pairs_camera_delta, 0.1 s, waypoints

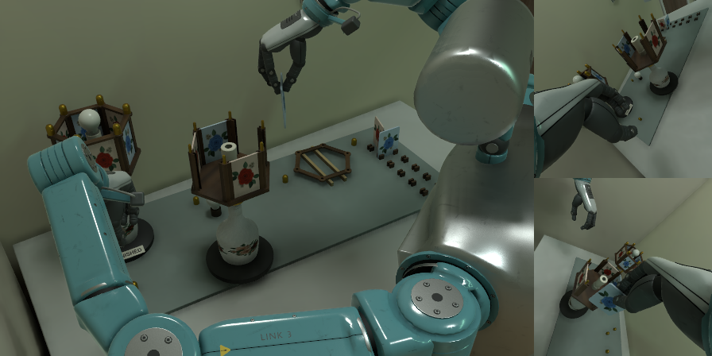R 26 -169 1051, -2 79 61, -100 -3 2, 0, tips 15 39 124, 23 52 126, 7 52 125. L -229 80 930, 4 80 60, -2 61 -80, 34, tips 15 -22 124, 24 -71 125, 7 -71 125. Base. Camera 927, -5 -80 -60

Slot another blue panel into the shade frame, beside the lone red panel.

R: position x=-30 y=+6 z=-14 rotation rx=-0.1 ry=-0.5 rz=+0.2 thumb thumb_x=+1 thumb_y=+10 thumb_z=-4 index index_x=-1 index_y=-5 index_z=-2 middle middle_x=-1 middle_y=-5 middle_z=-2 | L: position x=+0 y=+1 z=-1 rotation rx=+0.0 ry=+0.1 rz=+0.1 grip=-1 thumb thumb_x=+0 thumb_y=+0 thumb_z=+0 index index_x=+0 index_y=+1 index_z=+0 middle middle_x=+0 middle_y=+0 middle_z=+0 | base forward=+0 left=+0 turn_left=+0.0
